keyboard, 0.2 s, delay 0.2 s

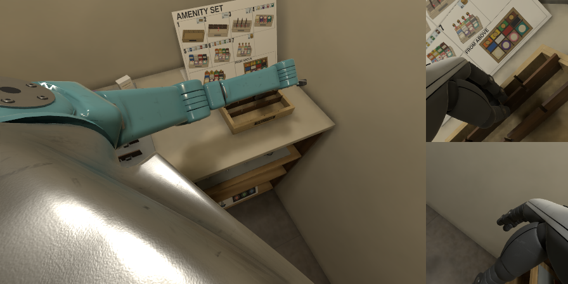R 305 738 -205, 0 100 0, 93 0 36, 96, tips 15 -12 123, 21 106 124, 4 106 125. L 168 520 538, -3 100 6, 32 7 -94, 0, tips 16 -39 124, 23 -54 125, 7 -52 125. Base. Head 40 58. Camera 1419, 0 85 53, 100 0 0

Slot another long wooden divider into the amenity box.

L> f5
